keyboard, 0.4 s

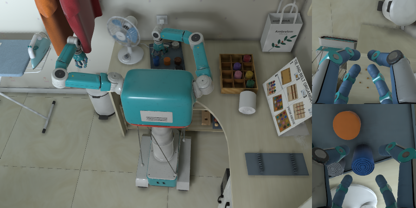R -75 1504 1521, 0 100 0, -89 0 -45, 60, tips 0 -37 124, 37 0 123, 0 36 124, -37 0 123. L -607 1422 1375, -1 100 -1, -73 0 68, 20, tips 0 17 123, 17 0 123, 0 -17 123, -17 0 123. Base. Camera 1621, -6 81 58, 100 7 0

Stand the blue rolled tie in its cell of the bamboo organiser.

R> a23 f15 w9 e1 L> x1
